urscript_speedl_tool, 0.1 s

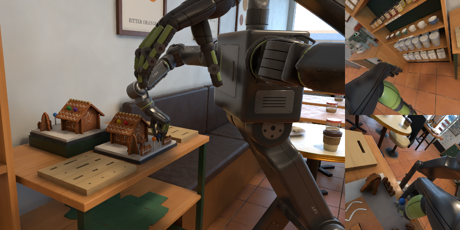R -47 370 1196, -6 100 1, 100 6 -2, 0, tips 16 35 124, 16 56 125, 7 45 63, -10 42 57, -22 41 52. L 14 49 466, 0 100 0, 99 0 13, 96, tips 15 12 123, 21 -106 124, 4 -106 125, -13 -107 122, -28 -104 102. Base. Camera 1236, 1 22 97, 100 -2 0

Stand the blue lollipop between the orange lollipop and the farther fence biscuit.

speedl(in_tool([-0.007, 0.007, 0.005, 0.00, 0.00, 0.00]), a=5) # right
rq_move(255) # right
set_thumb([0.000, 0.000, 0.000]) # right
set_index([0.000, 0.000, 0.000]) # right
set_middle([0.000, 0.000, 0.000]) # right
set_ring([0.000, 0.000, 0.000]) # right
set_little([0.000, 0.000, 0.000]) # right
speedl(in_tool([0.000, 0.000, 0.000, 0.00, 0.00, 0.00]), a=5) # left
rq_move(0) # left
set_thumb([0.000, 0.000, 0.000]) # left
set_index([0.000, 0.000, 0.000]) # left
set_middle([0.000, 0.000, 0.000]) # left
set_ring([0.000, 0.000, 0.000]) # left
set_little([0.000, 0.000, 0.000]) # left
set_base([0.000, 0.000, 0.00])
